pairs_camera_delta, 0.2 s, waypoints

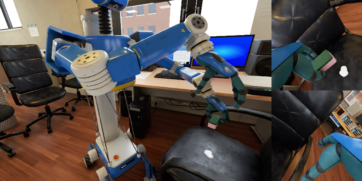R 256 18 391, 3 93 38, 59 28 -75, 96, tips 15 -12 123, 21 106 124, 4 106 125. L 421 161 656, 3 93 38, -70 -25 67, 31, tips 15 -25 123, 21 -71 125, 5 -71 125. Base. Camera 1125, -4 -93 -38

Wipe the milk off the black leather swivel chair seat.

R: position x=+0 y=+0 z=+0 rotation rx=+0.1 ry=+0.0 rz=-0.1 | L: position x=-1 y=+50 z=+6 grip=-15 thumb thumb_x=+1 thumb_y=-16 thumb_z=-4 index index_x=-1 index_y=+11 index_z=-3 middle middle_x=+0 middle_y=+6 middle_z=-2 | base forward=+0 left=+0 turn_left=+0.0
